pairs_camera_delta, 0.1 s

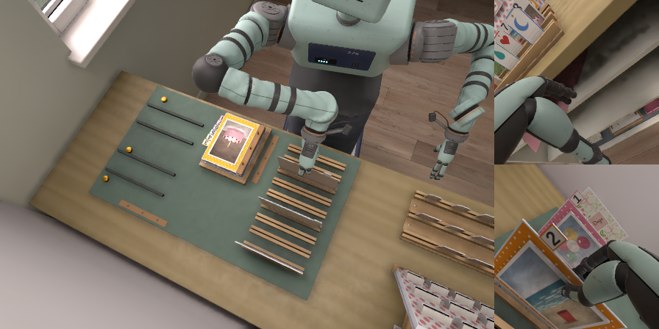R 175 14 976, 10 39 92, -43 85 -31, 0, tips 13 32 104, 18 44 106, 3 45 105. L 632 -4 1137, 10 37 92, 26 -91 33, 81, tips 13 10 103, 18 -89 104, 3 -90 105. Base. Camera 1832, -10 -37 -92

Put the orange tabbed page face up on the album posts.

R: position x=-8 y=-6 z=-11 rotation rx=-0.1 ry=+0.0 rz=+0.0 grip=+1 thumb thumb_x=+1 thumb_y=+12 thumb_z=-4 index index_x=+0 index_y=-8 index_z=-3 middle middle_x=+0 middle_y=-4 middle_z=-2 | L: position x=+0 y=+0 z=+0
